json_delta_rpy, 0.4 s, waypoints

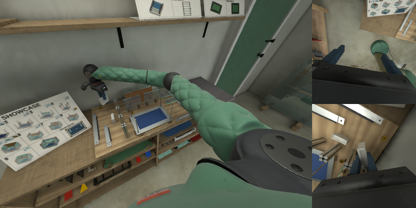R 847 48 1033, 0 0 -100, 80 60 0, 19. L 495 602 1434, 0 0 -100, 0 -100 0, 110. Base. Head -27 43. Camera 136 -31 1540, 64 -33 -69, -45 -89 1

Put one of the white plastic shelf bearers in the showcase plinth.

{"right": {"position": {"x": -43.4, "y": -43.0, "z": 50.3}, "rotation": {"roll": 0.1, "pitch": 0.3, "yaw": -28.9}, "grip": 0.00}, "left": {"position": {"x": 0.4, "y": -0.9, "z": 0.0}, "rotation": {"roll": 0.1, "pitch": 0.0, "yaw": 0.0}}, "base": {"forward": 0.1, "left": -0.2, "turn_left": 0.0}, "head": {"pan": 0.1, "tilt": 0.0}}
